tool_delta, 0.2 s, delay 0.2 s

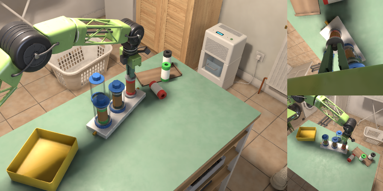R -37 905 1068, 0 100 0, 56 0 -83, 15. Base. Camera 1054, 2 69 72, 100 -3 0

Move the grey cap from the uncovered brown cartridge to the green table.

R500501489500500501485
